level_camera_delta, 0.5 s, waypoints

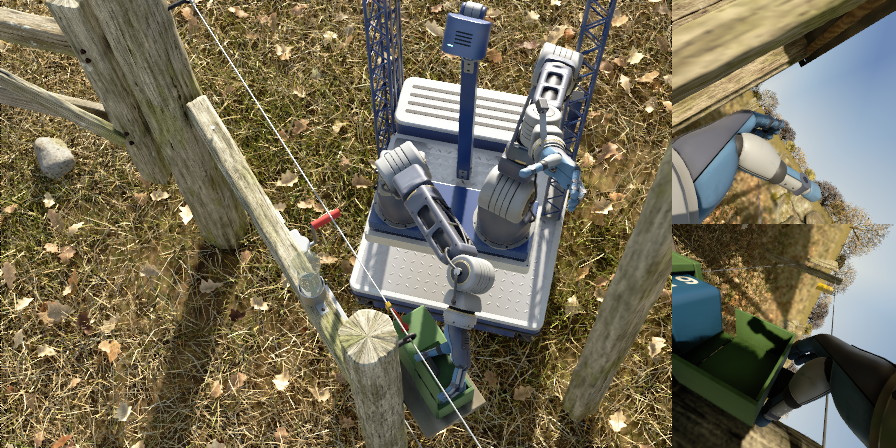R 29 1841 593, -74 53 -42, 50 0 -87, 80, tips 5 -7 103, 18 85 106, 3 86 105, -10 85 102. L 247 1531 844, -54 -45 -71, -82 8 57, 81, tips 13 10 103, 18 -89 104, 3 -89 105, -11 -90 102. Camera 2888, -8 89 45, 100 9 0

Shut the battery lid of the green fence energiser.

R554542529516500472496t516504502i500500499m500499499r500500500 L500500500
